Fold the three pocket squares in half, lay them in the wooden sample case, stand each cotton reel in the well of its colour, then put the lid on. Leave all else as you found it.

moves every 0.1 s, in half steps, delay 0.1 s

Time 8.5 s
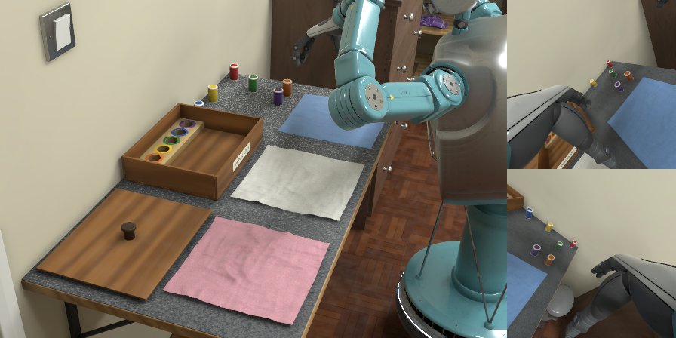C532 R572661701500600500416500554096t515488623i521606624m504606625e634626747 L542668630500600500584500446096t515512623i521394624m504394625e553656554

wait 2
R500502500 L500502500
Re502494502 Le505494495
Re502490502 Le507490493
R500500500e504488501 L500500500e508486490
Re504486501 Le510486490
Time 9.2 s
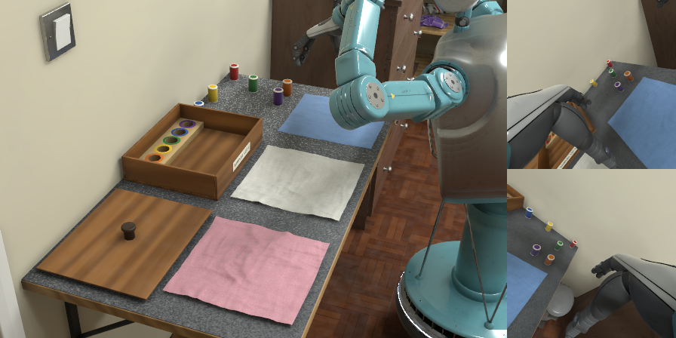C532 R572661701500600500416500554096t515488623i521606624m504606625e634625747 L543668629500600500584500446096t515512623i521394624m504394625e554654552

Re506484501 Le512484489
R500502500e506480499 Le514480487
Re506480499 L500502500e514478487
Re506478499 Le516476487
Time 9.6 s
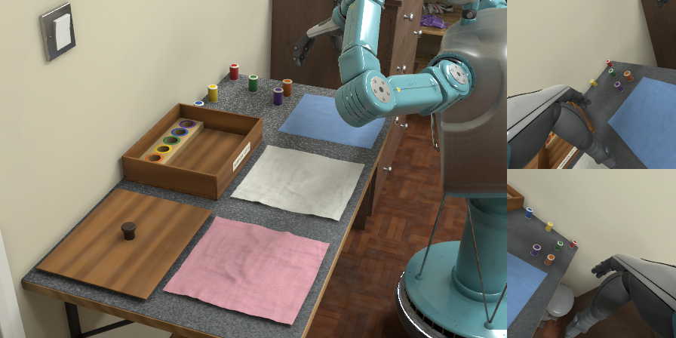C532 R572662701500600500416500554096t515488623i521606624m504606625e635621747 L542668630500600500584500446096t515512623i521394624m504394625e557650550

Re506478499 Le514476487
Re506476499 Le516472487
Re506474499 Le516470487
Re507474496 Le516468487
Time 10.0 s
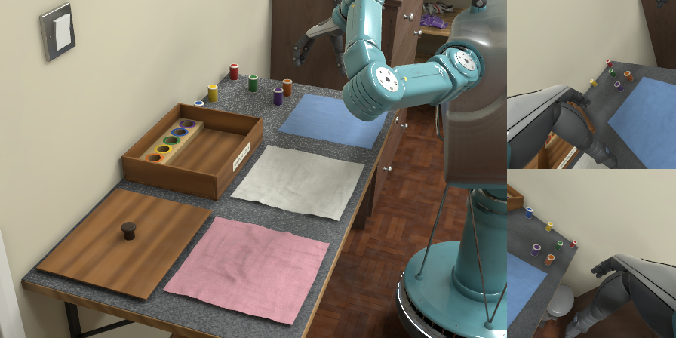C532 R572662701500600500416500554096t515488623i521606624m504606625e637615747 L542668630500600500584500446096t515512623i521394624m504394625e560644547

Re505476497 Le514470489
Re505476497 Le512470489
Re505474495 Le514466489
Re505476495 Le513468491
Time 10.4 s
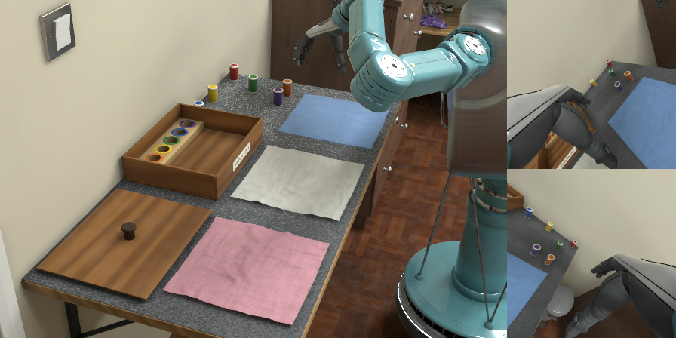C532 R572662701500600500416500554096t515488623i521606624m504606625e638610746 L542668630500600500584500446096t515512623i521394624m504394625e563637545

R500500500e504480497 Le511472494
Re504480497 Le509472494
Re503476495 L500498500e509468494
Re505474493 Le509462494
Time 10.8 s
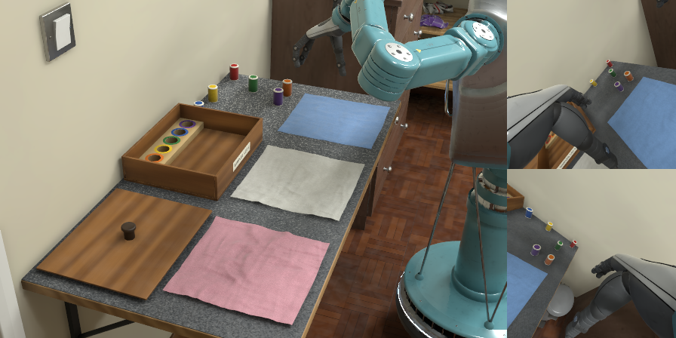C532 R572662701500600500416500554096t515488623i521606624m504606625e639605745 L542668630500600500584500445096t515512623i521394624m504394625e565631543

R500500500e503478495 Le509466494
Re503482495 L500498500e505470495
R500498500e504482497 Le504476497
Re502488498 Le504484497
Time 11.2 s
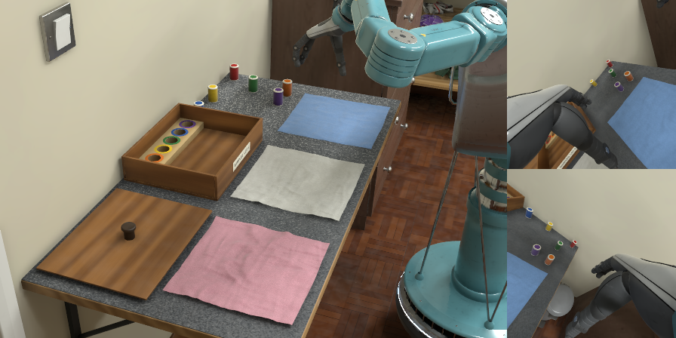C532 R572662701500600500416500554096t515488623i521606624m504606625e639601744 L542668630500600500584500446096t515512623i521394624m504394625e566624543

R500496500
Re502494500 L500498500e502492500
hold
hold
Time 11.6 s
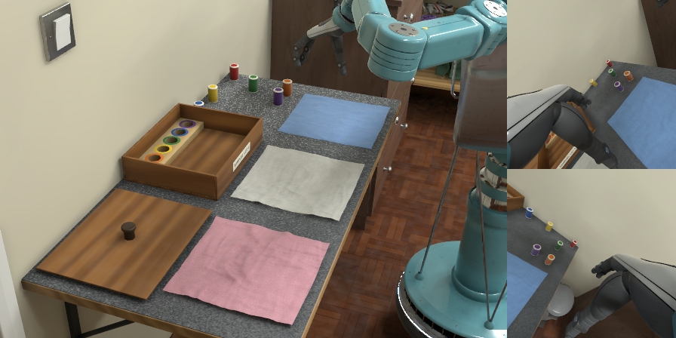C532 R572661701500600500416500554096t515488623i521606624m504606625e639600743 L542668630500600500584500446096t515512623i521394624m504394625e567622543

hold
hold
hold
hold
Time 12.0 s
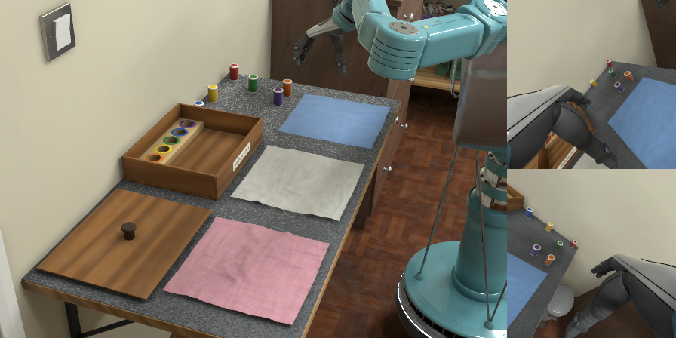C532 R572661701500600500416500554096t515488623i521606624m504606625e639600743 L542668630500600500584500446096t515512623i521394624m504394625e567622543

B500504502
R500500500 B499514507
B497527513
B495539519
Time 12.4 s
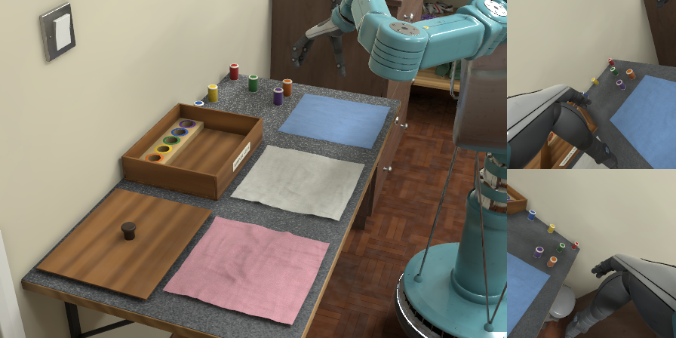C532 R568661694500600500415500553096t515488623i521606624m504606625e634600737 L540667622500600500585500447096t515512623i521394624m504394625e566622535

B494549524
B493556527
B492559529
B492560530
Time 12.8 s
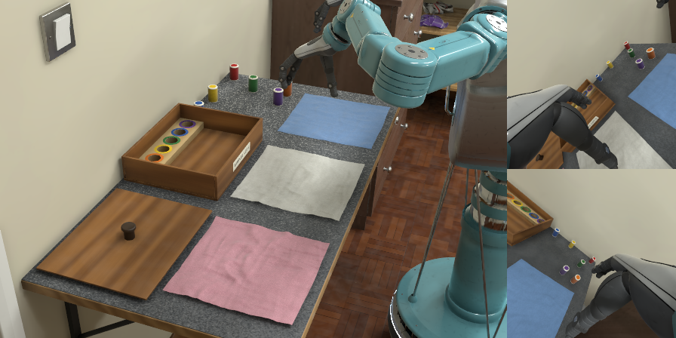C532 R551661658500600500410500544096t515488623i521606624m504606625e616600712 L530668584500600500590500456096t515512623i521394624m504394625e564622505

B493557529
L500500500 B493551525
B494542521
B496532516
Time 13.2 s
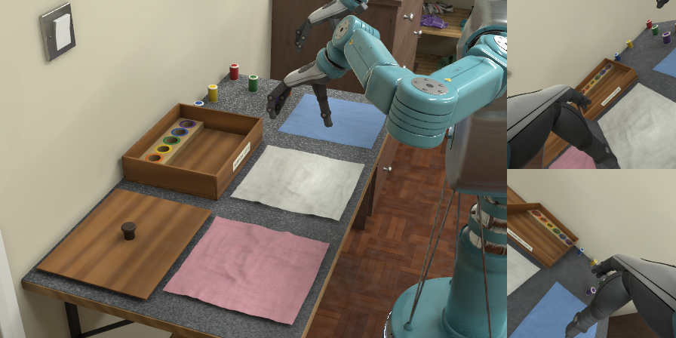C532 R541661631500600500408500538096t515488623i521606624m504606625e600600685 L525668556500600500592500462096t515512623i521394624m504394625e565623475

B498519510
B500507503
hold
hold
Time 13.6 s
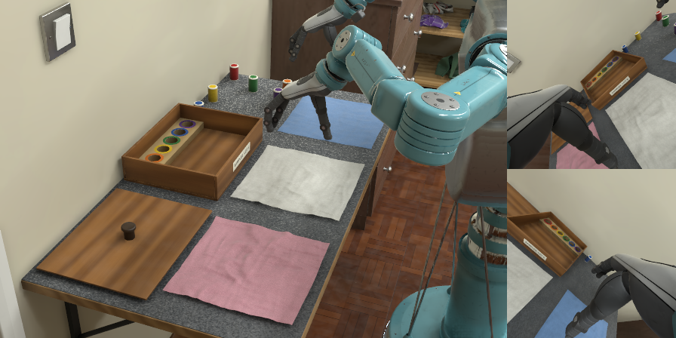C532 R539661625500600500407500537096t515488623i521606624m504606625e596600680 L524668549500600500593500463096t515512623i521394624m504394625e565623468

hold
hold
hold
hold
E497503
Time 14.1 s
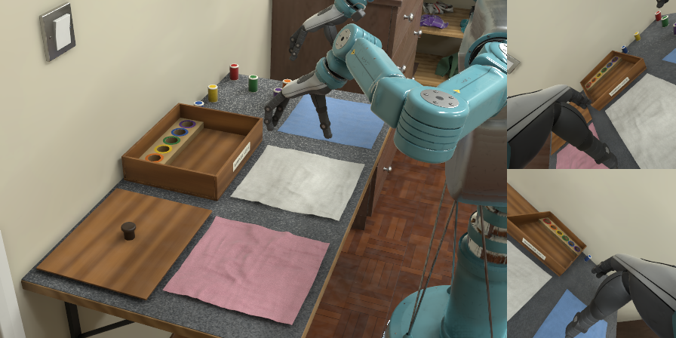C532 R539661625500600500407500537096t515488623i521606624m504606625e596600680 L524668549500600500593500463096t515512623i521394624m504394625e565622469

E479521
E452549
E428573
E423579
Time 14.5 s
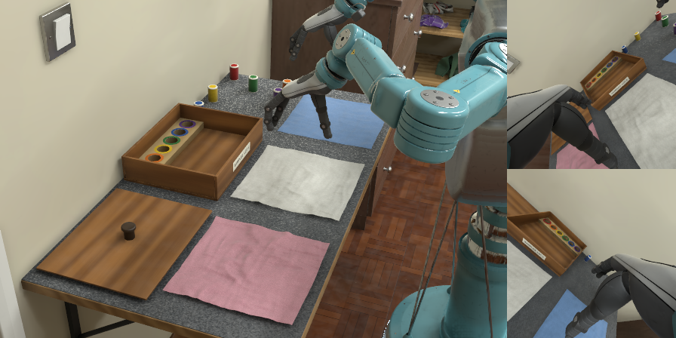C532 R539661625500600500407500537096t515488623i521606624m504606625e596600680 L524668549500600500593500463096t515512623i521394624m504394625e565622468

E440561
hold
hold
hold
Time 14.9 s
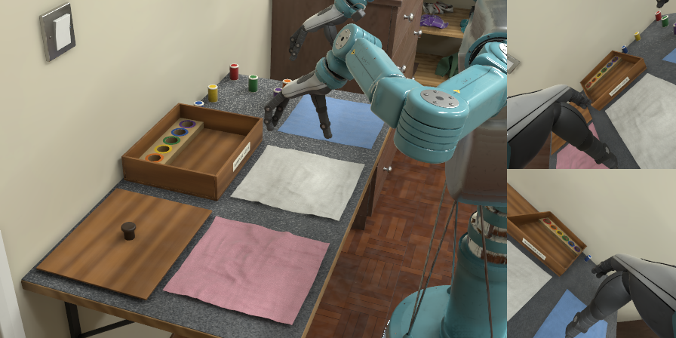C532 R539661625500600500407500537096t515488623i521606624m504606625e596600680 L524668549500600500593500463096t515512623i521394624m504394625e565622468

hold
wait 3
R500502500 L500502500
Re499498498 Le500494500
R500502500e501492497 Le502488499
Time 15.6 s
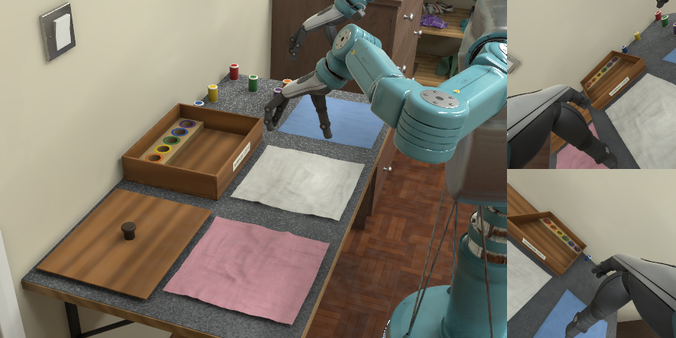C532 R539662625500600500407500537096t515488623i521606624m504606625e596600680 L524668549500600500593500463096t515512623i521394624m504394625e565622468

Re500488496 L500500500e503480501
Re500488496 L500502500e503476501
Re502484495 Le503472501
R500504500e502484495 Le503472503
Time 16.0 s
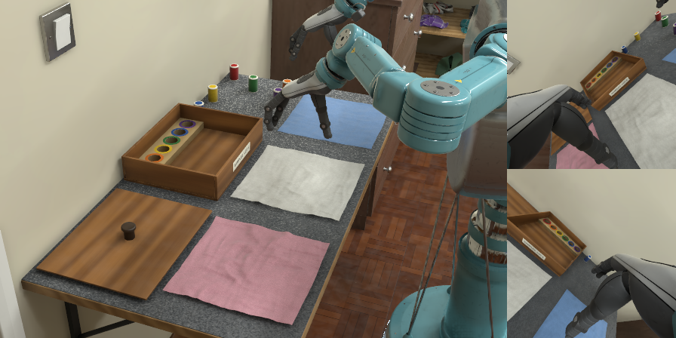C532 R539661625500600500407500537096t515488623i521606624m504606625e597597679 L524668549500600500593500463096t515512623i521394624m504394625e566617469

Re502484495 Le503470503
Re502482493 Le501468504
Re502482493 Le501468504
Re502480493 Le500466504
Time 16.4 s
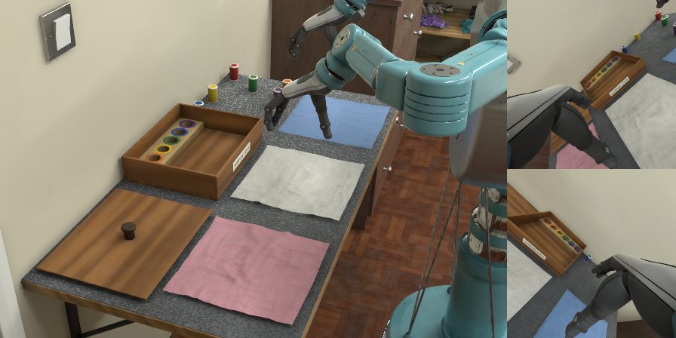C532 R539662625500600500407500537096t515488623i521606624m504606625e597593677 L524668549500600500593500463096t515512623i521394624m504394625e566611469

R500500500e502482493 Le500468504
Re502484493 L500498500e500472504
Re502484493 Le500472504
R500498500e502486493 Le500474504
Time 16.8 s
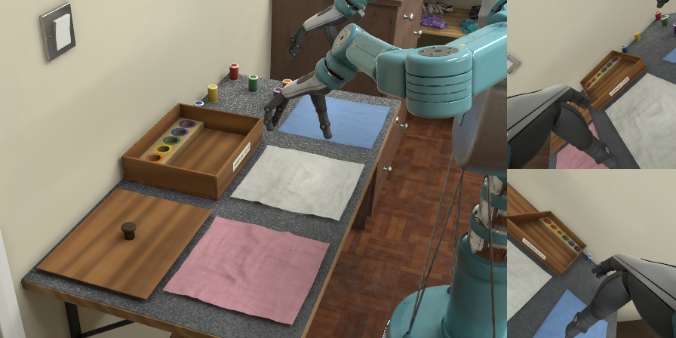C532 R539661625500600500407500537096t515488623i521606624m504606625e597589676 L524668549500600500593500463096t515512623i521394624m504394625e566604470

Re500492496
R500500500 L500500500
hold
hold
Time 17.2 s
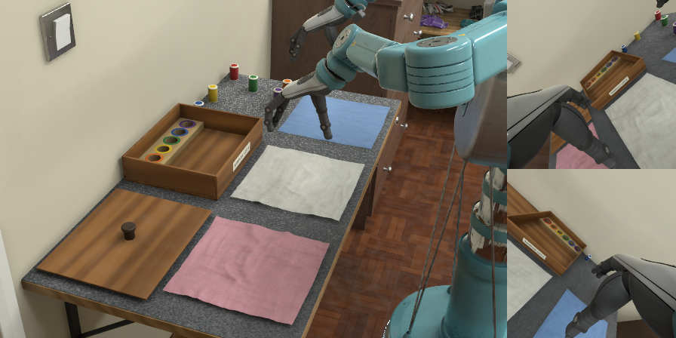C532 R539662625500600500407500537096t515488623i521606624m504606625e597588675 L524668549500600500593500463096t515512623i521394624m504394625e566602471

hold
hold
hold
R500500500
R506504493493502498500
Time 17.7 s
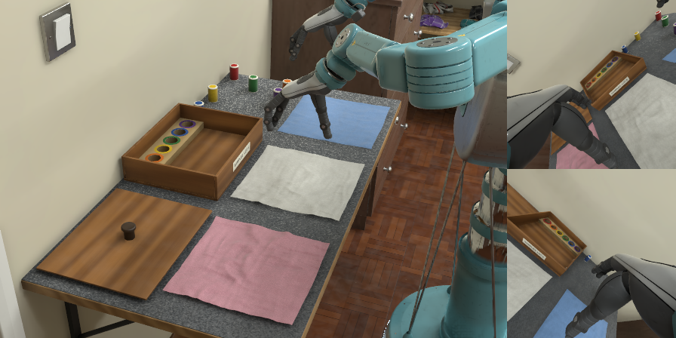C532 R539661625500600500407500537096t515488623i521606624m504606625e597588675 L524668549500600500593500463096t515512623i521394624m504394625e566602471

R514514481482508492500
R528524467467514487500e502520510
R539528452451520480500e507524519 Le497490503
R552528434436528474500e510538524
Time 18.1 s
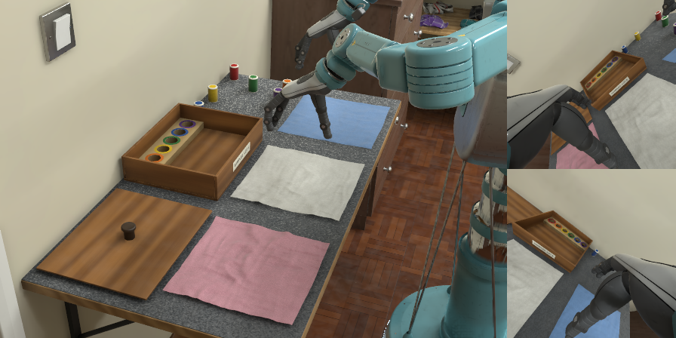C532 R546666615509595471413522544096t515488623i521606624m504606625e598592678 L524668549500600500593500463096t515512623i521394624m504394625e566602471

R559520421424538465500e514548531
R564504410412548457500e521556537
R561482405404558448500e525560537
R552456408396564438500e530564538
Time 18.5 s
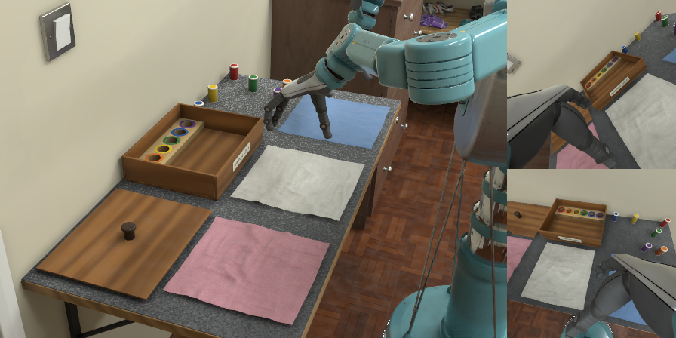C532 R558665597514560421441569542096t515488623i521606624m504606625e602603685 L524668549500600500593500463096t515512623i521394624m504394625e566601471

R535430420392570429500e536566537
R514410443389576419500e543568537
R490400474387580409500e551568536
R468404512386580401500e556568534
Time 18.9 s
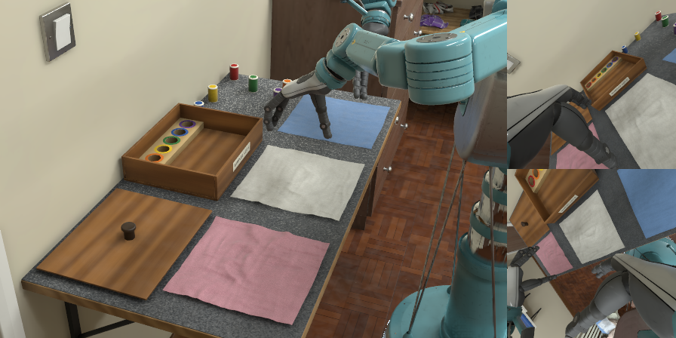C532 R560645583474486404504599484096t515488623i521606624m504606625e610617693 L524668549500600500593500463096t515512623i521394624m504394625e566601471

R451418550383580395500e562566531
R439444584384582391500
R436476616382580387500
R445514638383578389500e578558523
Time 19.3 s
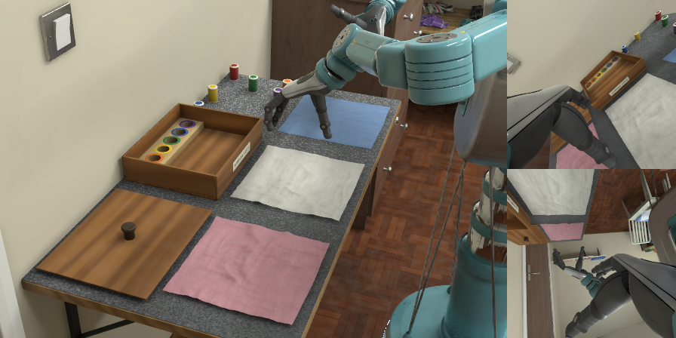C532 R545632602410475464527532409096t515488623i521606624m504606625e624629699 L524668549500600500593500463096t515512623i521394624m504394625e566601471

R463552650385578395500e579546520
R486580650389580400500
R512602644396580406500
R537614632406580415500
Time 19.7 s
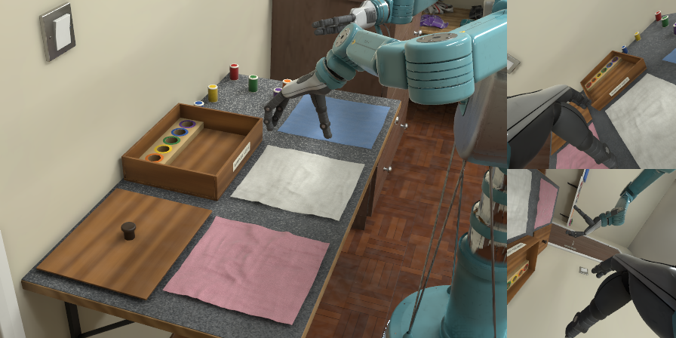C532 R543653639415551517455451425096t515488623i521606624m504606625e640636703 L524668549500600500593500463096t515512623i521394624m504394625e566601471

R561616616418580423500
R579612598429578429500
R590602581438574436500
R594588564450568444500
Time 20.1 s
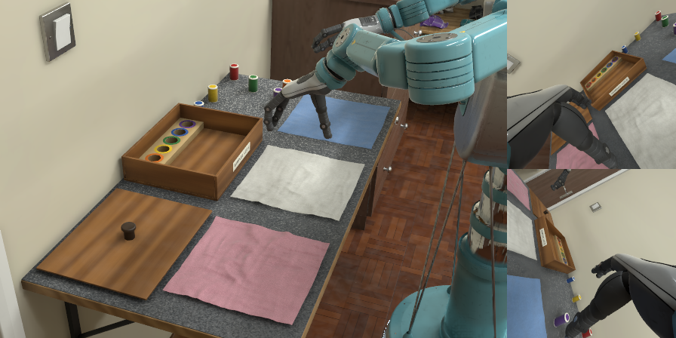C532 R559675657457589516410460482096t515488623i521606624m504606625e654639705 L524668549500600500593500463096t515512623i521394624m504394625e566601471

R593572551461560451500
R586558539471552460500
R576544528480542467500
R559530520487532473500
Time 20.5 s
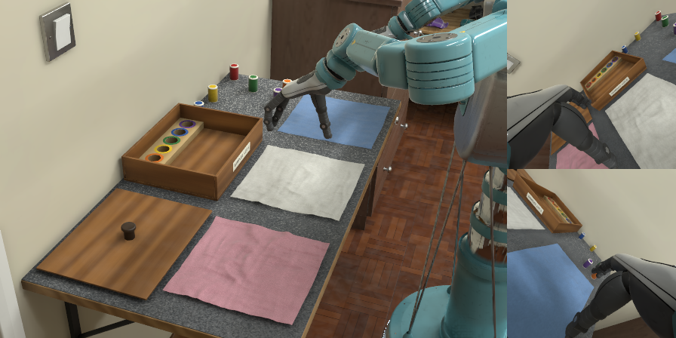C532 R578689665490599504404490526096t515488623i521606624m504606625e662637706 L524668549500600500593500463096t515512623i521394624m504394625e566601471

R541520512490522480500
R522510506496512489500
hold
R500500500500502500500
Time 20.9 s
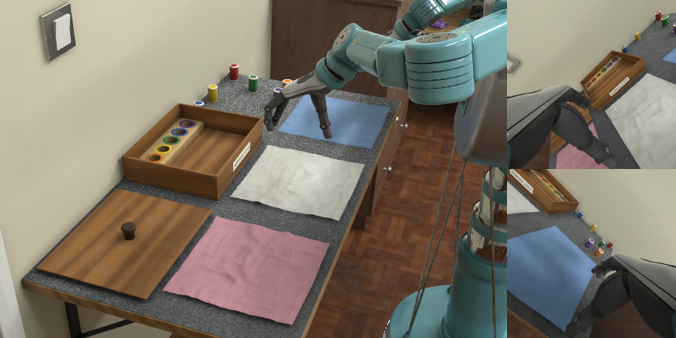C532 R585692667500600500407500536096t515488623i521606624m504606625e663637706 L524668549500600500593500463096t515512623i521394624m504394625e566601471

hold
R500500500
Rt500503501i500497501m500497500 L501500504t500497501i500503501m500503500
R502502499t500508501i500492501m500491500 L510500515t500492501i500508501m500509500
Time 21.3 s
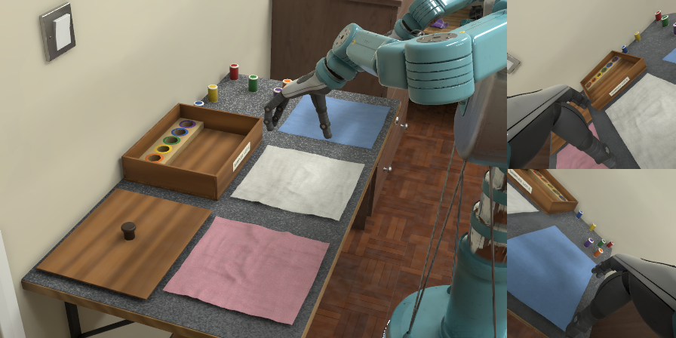C532 R585692667500600500407500537096t515489623i521604625m504605625e663637706 L524668550500600500593500463096t515511624i521396625m504395625e565601471

R502506499t500512501i500489501m500488500 L520502529t500488501i500511501m500512500
R503508501t500511500i500488500m500488500 L526504539t500488500i500512500m500512500
R501510502t500511500i500489500m500488500 L528506543t500489500i500511500m500512500
R501510502t500512500i500489500m500488500 L531508546t500488500i500511500m500512500
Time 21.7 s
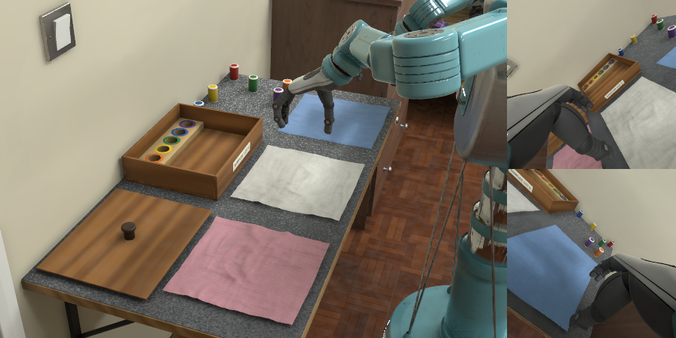C532 R585693667500600500407500537070t515504624i521589626m504589625e664637706 L530669558500600500593500463070t515496624i521411626m504411625e560601477

R502510499t500513500i500488500m500488500 L532508550t500486500i500512500m500512500
R503512501t500512500i500489500m500488500 L534510553t500488500i500511500m500512500
R503512501t500511500i500488500m500488500 L535514555t500489500i500512500m500512500
R504514500t500509500i500495500m500495500 L535518557t500499500i500502500m500501500
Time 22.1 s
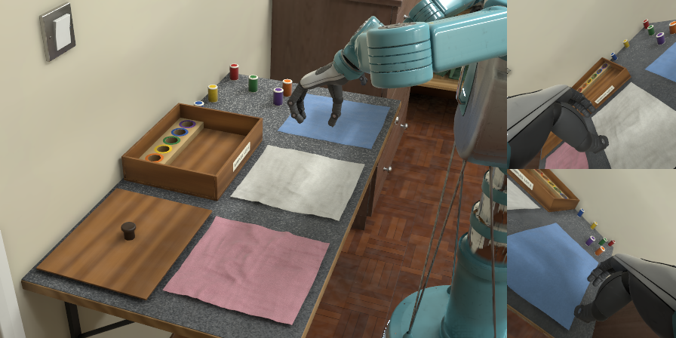C532 R585696667500600500407500537041t515518624i521574626m504574625e664638705 L537671569500600500593500463041t515482624i521426626m504426625e552602488

R504514500t500502500i500495500m500495500 L538520558t501488498i500508498m500504499e463510575
R503514501t500502500 L538522558t500498500i500503500m500503500
R503514501i500497500m500498500 L538524558t500497500
R504514500t500510498i500493498m500497499 L538526558t500494499i500505500m500503500
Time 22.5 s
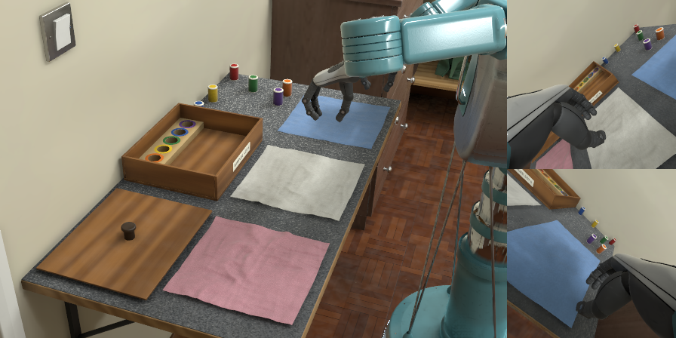C532 R586698667500600500407500537036t515520624i521571626m504572625e665639705 L544675580500600500593500463034t516478624i521429625m504428625e545606504

R504514500t500502500i500499500m500499500 L538528558t501482496i500512497m500506498
R503514501i500502500m500501500 L538532558t500501500i500499500m499500500e488526584
R503514501500498500500m500501501 L537532556m500499501
R503514501i500502500m500501500 L535534555t499511502m500497501
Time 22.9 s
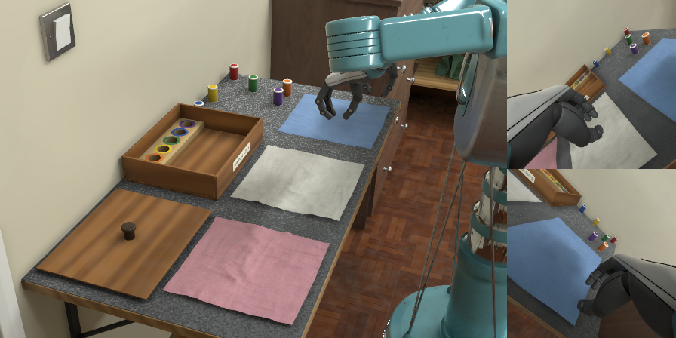C532 R587702667500600500407500536033t515523624i521571625m504571625e666640705 L552682592500600500593500463027t516473623i521432625m504430625e542612521

R504514500 L534534553
R504514499 L533534551
R503514501 L532534550e512530564
R503514501 L530536548e515528561
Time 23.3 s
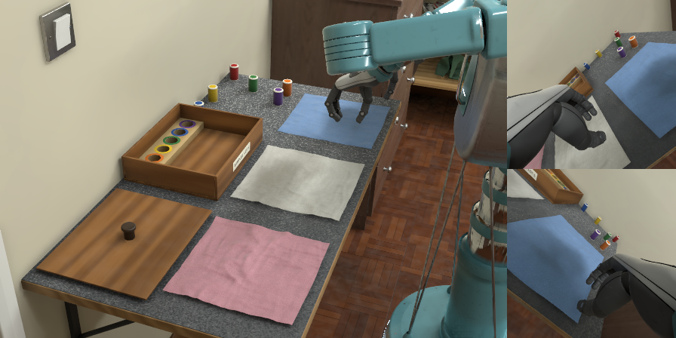C532 R588705667500600500407500536034t515523624i521571625m504572625e667640704 L559689604500600500593500463034t515478624i521429625m504429625e544619536

R504514500 L528536545e518532555
R504514500 L527540541e519534548
R503512501 L524542538e522534545
R503510501 L523542536e524532540
